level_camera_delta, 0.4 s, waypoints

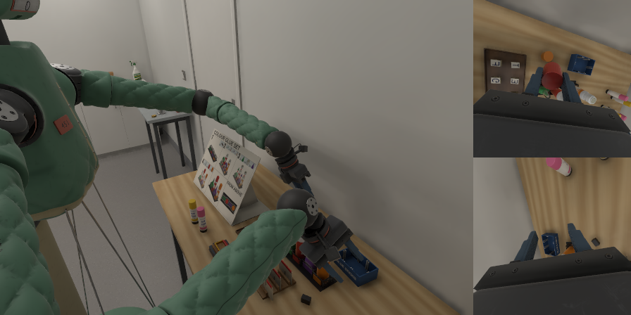R 227 547 500, 59 81 -4, -75 53 -40, 60. L 204 565 842, 45 89 -9, 38 -28 -88, 36. Base. Camera 756, -3 44 90, 100 7 0

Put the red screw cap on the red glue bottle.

R500500500500500500500 L484488433473423526498
